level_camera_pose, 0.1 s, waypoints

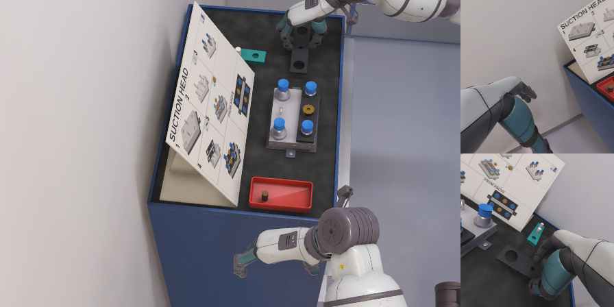R 172 1492 1337, -2 100 1, -99 -2 12, 41, tips 21 29 153, 34 90 155, 9 90 154. L 75 1348 602, 0 100 0, 100 0 -8, 119, tips 22 14 152, 30 -130 154, 6 -130 154. Base. Camera 2489, -1 84 55, 100 2 0
R543873584498600501401498512041t500500500i500500500m500500500 L519837400500600500600500492119t500500500i500500500m500500500 B500500500

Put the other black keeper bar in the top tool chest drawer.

R543874584498600501401498512026t502517496i499492498m500491498
